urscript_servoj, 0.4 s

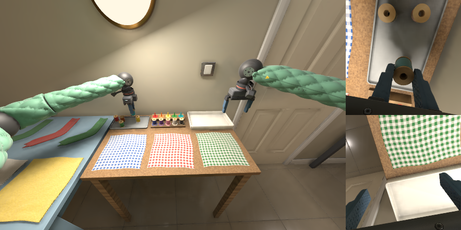R joints 96 67 -85 119 -83 98 -128, 656 -359 195, 0 0 -100, 0 100 0, 110. L joints 84 47 -81 99 86 -95 -39, 814 244 105, 0 0 -100, 100 0 0, 29. Torso joints 559. Base. Camera 150 -4 534, 81 -3 -58, -4 -100 0
servoj([1.6722, 1.1696, -1.4864, 2.0696, -1.4555, 1.7032, -2.2326]) # right
rq_move(0) # right
servoj([1.4711, 0.8137, -1.4119, 1.7220, 1.5085, -1.6617, -0.6758]) # left
rq_move(188) # left
set_torso([0.559])
set_base([0.000, 0.000, 0.0000])

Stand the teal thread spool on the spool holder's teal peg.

servoj([1.6728, 1.1698, -1.4860, 2.0704, -1.4551, 1.7036, -2.2319]) # right
servoj([1.4960, 0.7137, -1.4149, 1.7048, 1.5208, -1.6803, -0.5929]) # left
rq_move(202) # left
set_base([0.000, 0.000, 0.0004])
